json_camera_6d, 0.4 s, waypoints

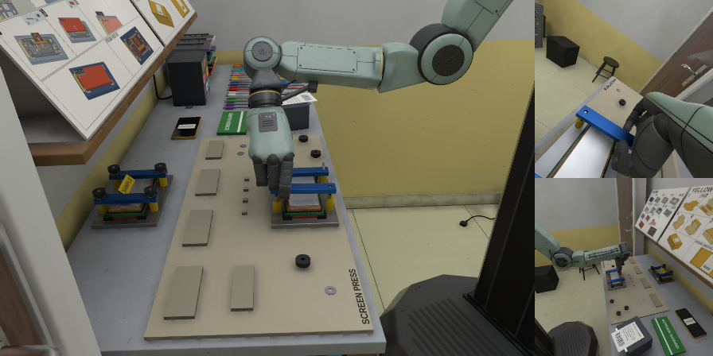R 31 27 828, 10 87 48, 1 48 -88, 9, tips 23 36 128, 24 74 131, 8 54 76, -14 51 67. Base. Camera 504, -3 -86 -50
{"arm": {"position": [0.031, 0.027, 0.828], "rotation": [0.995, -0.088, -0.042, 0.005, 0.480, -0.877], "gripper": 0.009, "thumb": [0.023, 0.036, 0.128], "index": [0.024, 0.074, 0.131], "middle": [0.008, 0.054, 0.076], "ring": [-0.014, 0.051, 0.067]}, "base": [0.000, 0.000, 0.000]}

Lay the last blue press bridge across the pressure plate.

{"arm": {"position": [0.032, 0.034, 0.832], "rotation": [0.995, -0.088, -0.042, 0.006, 0.480, -0.877], "gripper": 0.000, "thumb": [0.024, 0.048, 0.124], "index": [0.026, 0.062, 0.125], "middle": [0.008, 0.054, 0.076], "ring": [-0.014, 0.051, 0.068]}, "base": [0.000, 0.000, 0.001]}
